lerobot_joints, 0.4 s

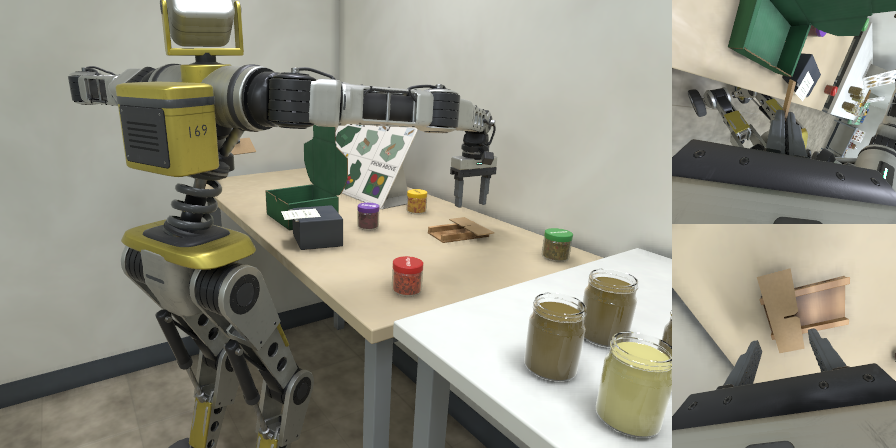R joints 84 42 -96 49 93 -79 132, 566 -394 886, 0 -1 -100, -81 58 0, 65. L joints 31 90 -31 131 129 -65 20, 290 199 1029, -5 -71 -70, -19 -69 70, 2. Torso joints 421. Base. Camera -670 -822 1250, 77 54 -32, 57 -82 0
{"right_j1.pos": 83.7, "right_j2.pos": 42.0, "right_j3.pos": -95.7, "right_j4.pos": 48.8, "right_j5.pos": 92.7, "right_j6.pos": -79.5, "right_j7.pos": 132.3, "right_grip.pos": 59, "left_j1.pos": 31.0, "left_j2.pos": 89.9, "left_j3.pos": -30.6, "left_j4.pos": 130.9, "left_j5.pos": 129.0, "left_j6.pos": -65.0, "left_j7.pos": 20.2, "left_grip.pos": 2, "t1.pos": 420.6, "forward.pos": 0.0, "left.pos": 0.0, "turn_left.pos": 0.0}

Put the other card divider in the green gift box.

{"right_j1.pos": 83.4, "right_j2.pos": 41.9, "right_j3.pos": -95.8, "right_j4.pos": 48.6, "right_j5.pos": 92.7, "right_j6.pos": -79.1, "right_j7.pos": 132.3, "right_grip.pos": 59, "left_j1.pos": 47.0, "left_j2.pos": 85.7, "left_j3.pos": -46.1, "left_j4.pos": 131.2, "left_j5.pos": 126.5, "left_j6.pos": -66.5, "left_j7.pos": 22.1, "left_grip.pos": 0, "t1.pos": 423.7, "forward.pos": 0.0, "left.pos": 0.0, "turn_left.pos": 0.0}
